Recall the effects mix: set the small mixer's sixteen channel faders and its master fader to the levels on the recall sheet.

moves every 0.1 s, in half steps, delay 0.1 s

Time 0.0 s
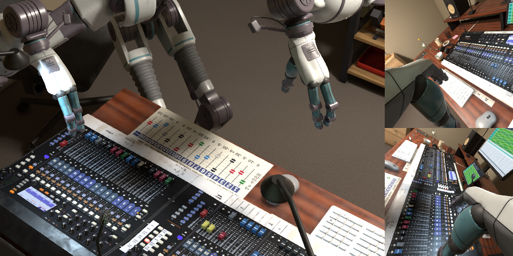C544 R416777555500600499550500413119t521486652i530630654m506630655e339804623 L562761540500600500451500587119t522514652i530370654m506370654e623743645

hold
Lt508495502i500496499m500499500
Lt545468501i502482492m500489498
Lt572431484i504470484m500472494
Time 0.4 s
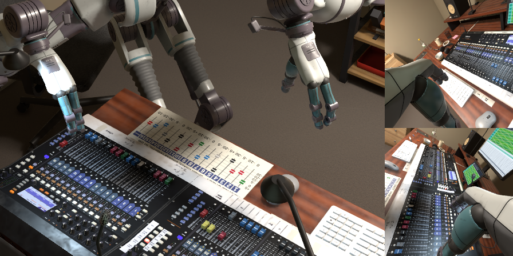C544 R416777555500600499550500413119t521486652i530630654m506630655e339804623 L562761540500600500451500587119t523513652i530370653m506370654e623743645

Lt564400459i506463475m500451479
Lt516393442i506469474m501455475
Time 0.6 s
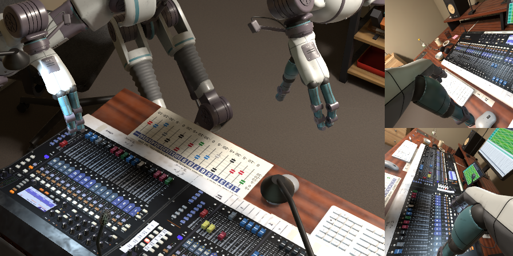C544 R416777555500600499550500413119t521486652i530630654m506630655e339804623 L562761540500600500451500587109t566485653i532354646m506357653e623743645

Lt480421453m501477485
Lt477462477i502494494m500490490
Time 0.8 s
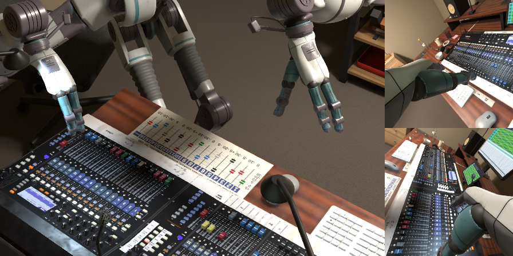C544 R416777555500600499550500413119t521486652i530630654m506630655e339804623 L562761540500600500451500587055t597399608i536330628m506318633e623743645

Lt487489495i501497497m500498498
Lt494504509i502509508m500532520
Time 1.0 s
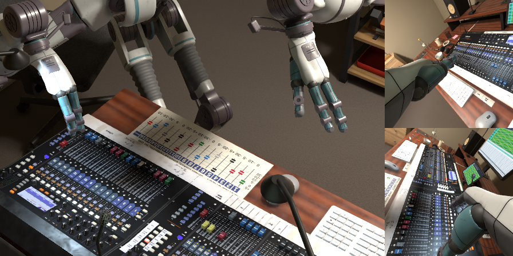C544 R416777555500600499550500413119t521486652i530630654m506630655e339804623 L562761540500600500451500587035t581377594i537327625m506316631e623743645

Lt489514517i502523518m500602519
Lt479521520i503524518m501631470
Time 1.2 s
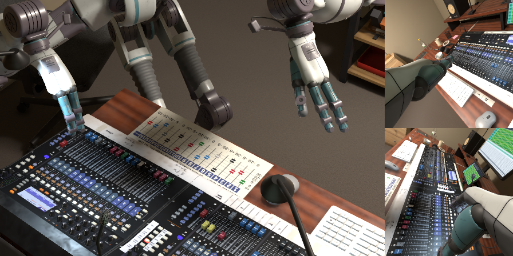C544 R416777555500600499550500413119t521486652i530630654m506630655e339804623 L562761540500600500451500587026t576378599i538332630m506332643e623744645

Lt471522514i502524513m501597433
Lt477512505i501513505
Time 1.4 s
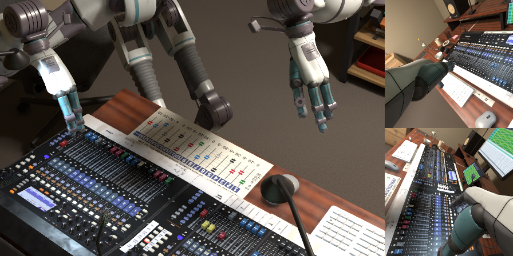C544 R416777555500600499550500413119t521486652i530630654m506630655e339804623 L562761540500600500451500587000t567388611i539350644m506414647e623744645

Lt488509502
Lt497504500i500503501m500500492
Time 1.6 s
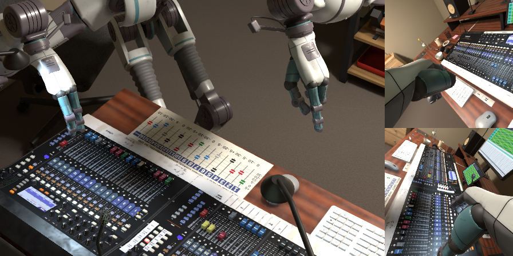C544 R416777555500600499550500413119t521486652i530630654m506630655e339804623 L562761540500600500451500587000t545400616i540362649m507451588e623743645

Lt500504502m500499493
R490500508e497502510 L486504505500502500500t500502501
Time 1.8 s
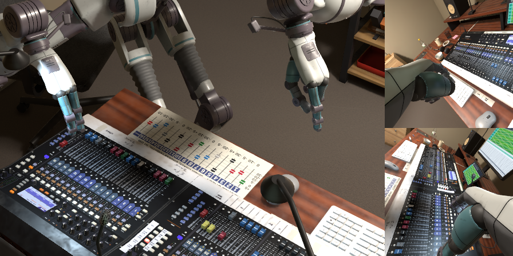C544 R416777555500600499550500413119t521486652i530630654m506630655e339804623 L562761540500600500451500587000t544403616i540363649m507451585e623744645

R476500518e491506526 L464512511500506500500t500501500
R457500534e485510548 L435524519500510500500
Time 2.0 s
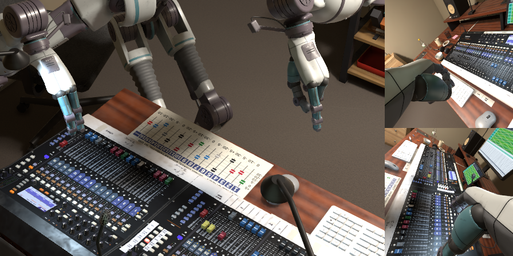C544 R415777556500600499550500413119t521486652i530630654m506630655e338804626 L560762540500600500452500588000t544404617i540364650m507450580e622744645

R440500546e480514565 L412532528500516500500
R435500548e478510573 L402538531500522500500
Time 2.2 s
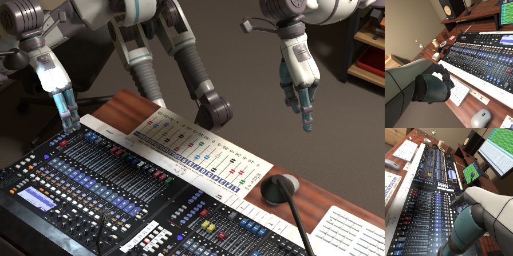C544 R412777559500600499550499413119t521486652i530630654m506630655e337805629 L555764542500600500455500589000t544404617i540364650m507450580e622745644

R440500546e477502575 L402542531500526500500
R453500537e480494567 L407544530502532501500
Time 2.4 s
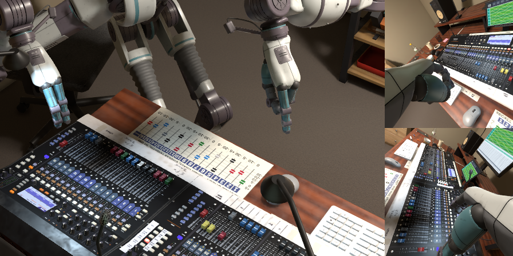C544 R403777565500600499550499413119t521486652i530630654m506630655e334807641 L542769546500600499464501593000t544404617i540364650m507450580e619748640

R465500528e483490555 L411548529502536501500
R479500515e486490538 L418548525502538501500
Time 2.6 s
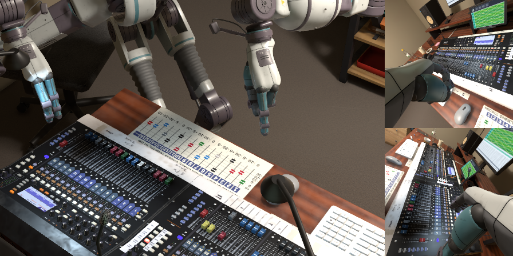C544 R399777568500600499550499413119t521486652i530630654m506630655e333807644 L534772549500600499472501596000t544404617i540364650m507450580e618749639

R490500506 L428548522501538502500
L438548516501538502500
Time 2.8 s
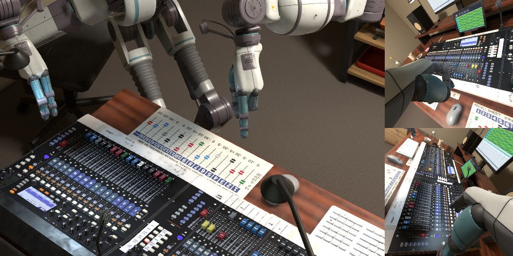C544 R397777570500600499550499413119t521486652i530630654m506630655e331805649 L525777552501600500486500599000t544404617i540364650m507450580e617752638

L447546512499538502500
L452546510499538502500
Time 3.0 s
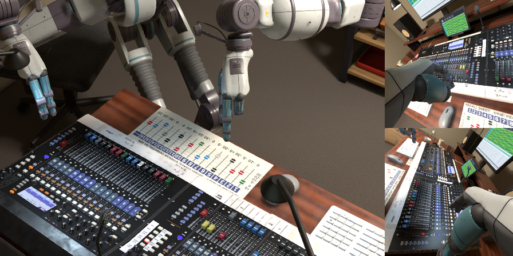C544 R396777570500600499550500413119t521486652i530630654m506630655e331805649 L518782554500600500500500600000t544404617i540364650m507450580e616757636

L456548509500538500500e497534497
L462550504502538501500e495534496
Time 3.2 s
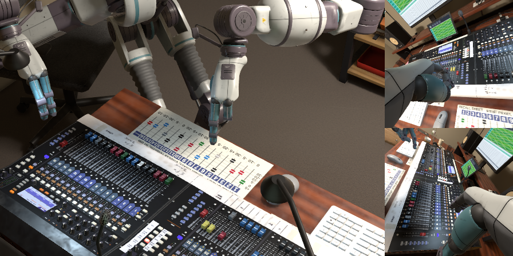C544 R396777570500600500550500413119t521486652i530630654m506630655e331805649 L512788555500600500517500598000t544404617i540364650m507450580e615762635

L465550501501538502500e496538499
L469554498499538502500
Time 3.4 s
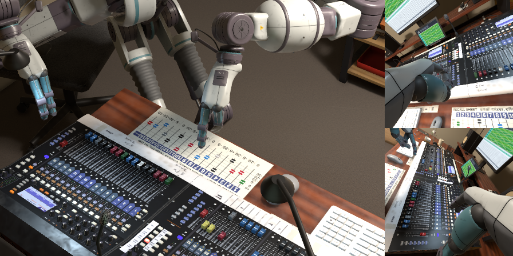C544 R396777570500600499550500413119t521486652i530630654m506630655e331805649 L508792556501600500528500596000t544404617i540364650m507450580e615764635

L472560495499538502500
L475566493499536502500
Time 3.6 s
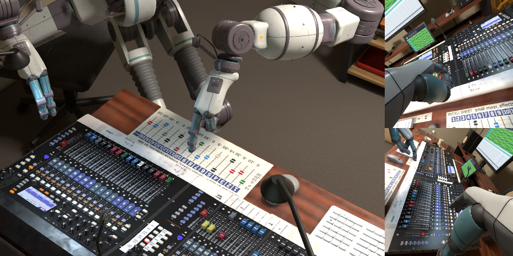C544 R396777570500600500550500413119t521486652i530630654m506630655e331805649 L505798556501600500541500591000t544404617i540364650m507450580e614768635

L479570492501530502500
L487566494500520500500e495538503
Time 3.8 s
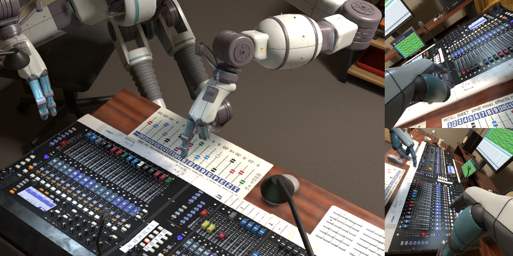C544 R396777570499600500550500413119t521486652i530630654m506630655e331805649 L502805555500600500553500585000t544404617i540364650m507450580e613773635

L492554498e499528504
L498534501e501518504
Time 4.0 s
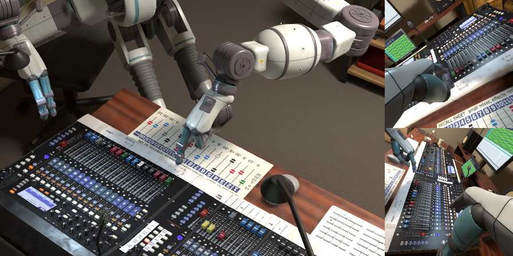C544 R396777570499600500550500413119t521486652i530630654m506630655e331805649 L500812554501600500560500580000t544404617i540364650m507450580e612778635

L499514502
hold
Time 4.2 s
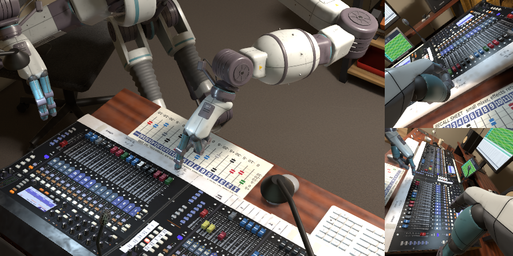C544 R396777570499600500550500413119t521486652i530630654m506630655e331805649 L500816554501600500560500580000t544404617i540364650m507450580e612780635

hold
L498502499
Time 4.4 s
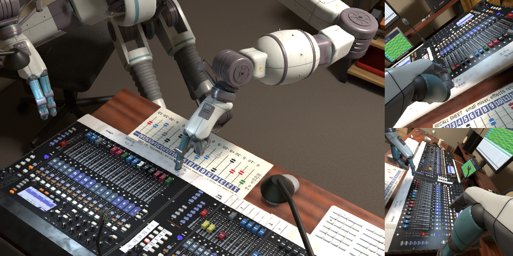C544 R396777570500600500550500413119t521486652i530630654m506630655e331805649 L500816555500600500560500580000t544404617i540364650m507450580e612780635

L492512500
L484522498
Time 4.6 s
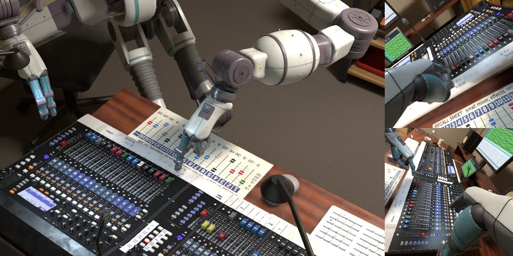C544 R396777570500600500550500413119t521486652i530630654m506630655e331805649 L500817554500600500560500580000t544404617i540364650m507450580e612780635

L487528496
L489528493
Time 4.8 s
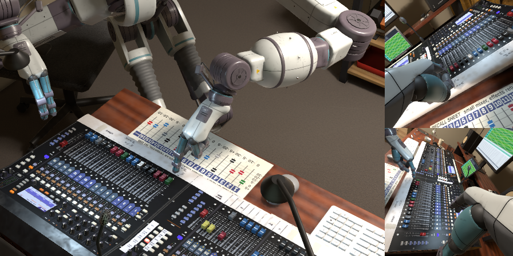C544 R396777570500600500550500413119t521486652i530630654m506630655e331805649 L498820554501600500560500580000t544404617i540364650m507450580e611782634

L482514476
L467500456
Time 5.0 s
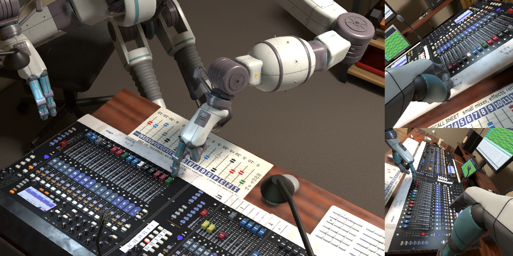C544 R396777570499600500550500413119t521486652i530630654m506630655e331805649 L497822553501600500560500580000t544404617i540364650m507450580e610783634

L458492443e450488457
L456492442e448484457
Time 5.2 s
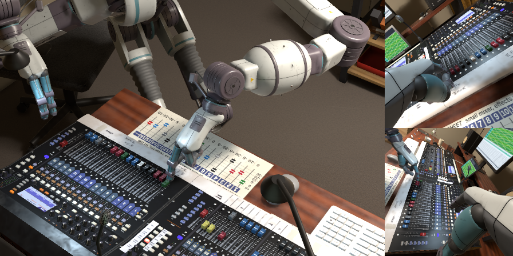C544 R397777570499600499550500413119t521486652i530630654m506630655e331805649 L493822548500600500560500580000t544404617i540365650m507450580e606783631

L464490451i500499499
L475494464
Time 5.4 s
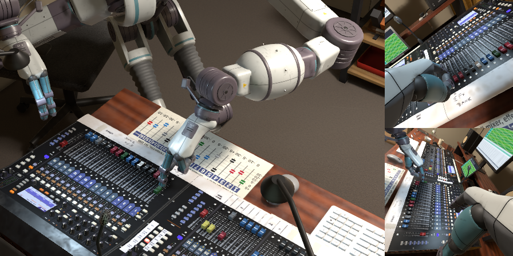C544 R396777570499600500550500413119t521486652i530630654m506630655e331805649 L488821542501600501560499580000t544404617i540365650m507450580e601782626

L485496479
L497496497
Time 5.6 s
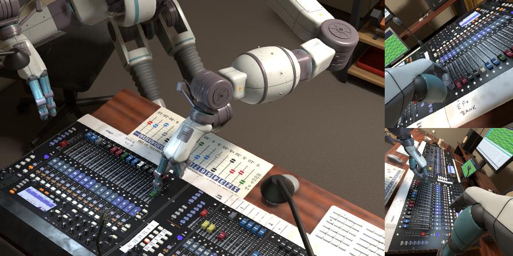C544 R396777570499600500550500413119t521486652i530630654m506630655e331805649 L486820538501600500560499580000t544404617i540365650m507450580e597781623

L518490532
L540486565
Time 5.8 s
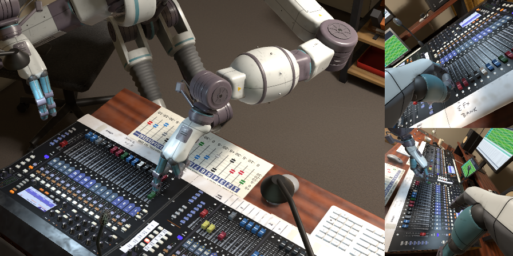C544 R396777570499600500550500413119t521486652i530630654m506630655e331805649 L486820539501600500560500580000t544404617i540364649m507450580e596781623

L545496587e571502553
L533510590
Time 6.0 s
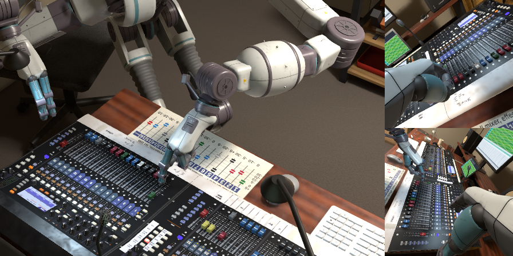C544 R396777570500600500550500413119t521486652i530630654m506630655e331805649 L491818547500600499560500580000t544404617i540364649m507450580e601781627

L515522558
L498524516
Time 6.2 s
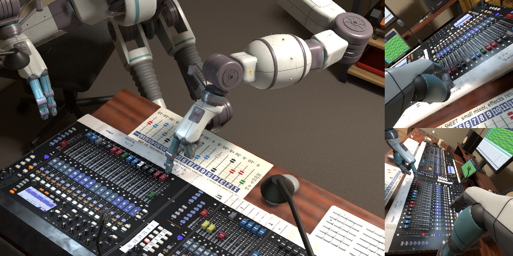C544 R397777571500600499550500413119t521486652i530630654m506630655e331805649 L494820556500600499560501580000t544404617i540364649m507450580e608782632

L477514477
L463500454
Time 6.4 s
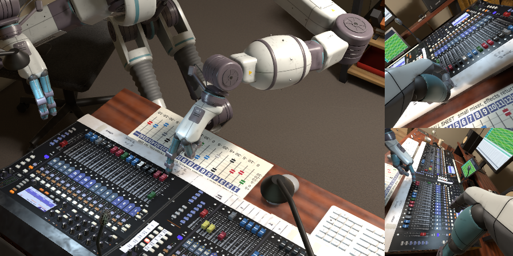C544 R396777570500600499550500413119t521486652i530630654m506630655e331805649 L493822556500600499560500580000t544404617i540364649m507450580e609784633

L462492450
L469494460
